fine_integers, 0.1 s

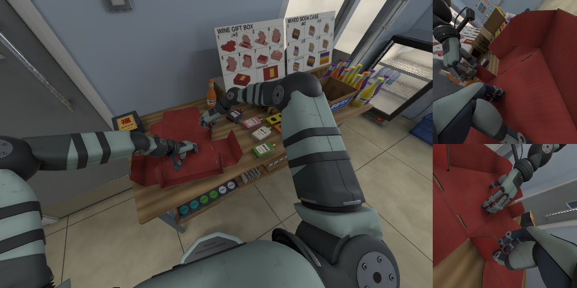R 618 -132 869, 29 0 -96, 2 100 0, 6, tips 20 34 104, 24 44 102, 3 62 105, -11 62 102. L 505 -3 812, 3 -2 -100, -55 83 -3, 81, tips 13 12 102, 18 -89 104, 3 -90 105, -10 -90 102. Base. Camera 123 -21 1368, 59 -17 -79, -28 -96 0
61839,-13246,86897,271,28469,-8,599,2001,3422,10389,2353,4396,10180,324,6165,10520,-1057,6207,10234,50543,-276,81246,-8957,29833,-418,8060,1279,1155,10225,1780,-8890,10430,309,-9030,10509,-1034,-8984,10204,0,0,0

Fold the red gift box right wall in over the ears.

61842,-13259,86681,244,28517,-9,0,2067,6017,8924,1682,3244,9533,320,6199,10525,-1060,6235,10232,50054,142,79487,-8749,30127,147,7355,811,540,10318,1774,-8900,10456,610,-7668,10794,-1039,-8942,10247,5,6,3
